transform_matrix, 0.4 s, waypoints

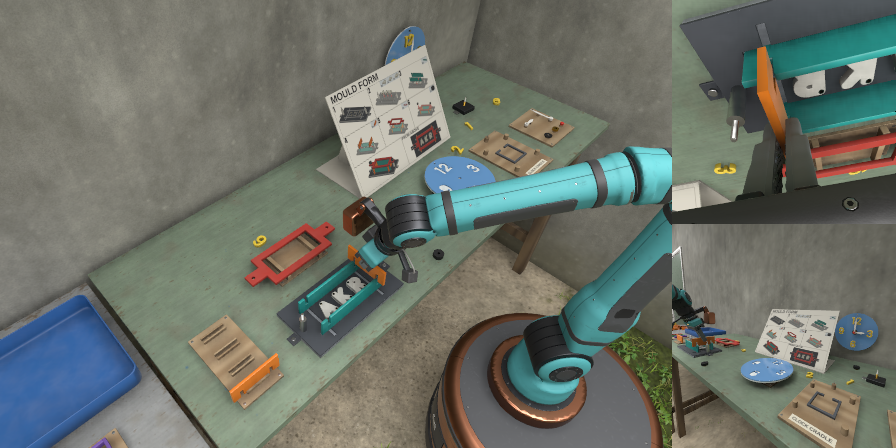R 457 317 79, 42 1 -91, -2 100 0, 5. Camera 16 838 910, 50 -48 -72, -68 -73 1
matrix: -0.906 -0.018 0.423 0.457 -0.017 1.000 0.007 0.317 -0.423 0.000 -0.906 0.079; gripper: 0.005

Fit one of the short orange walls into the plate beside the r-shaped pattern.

matrix: -0.906 -0.029 0.423 0.457 -0.027 1.000 0.011 0.317 -0.423 -0.002 -0.906 0.068; gripper: 0.000
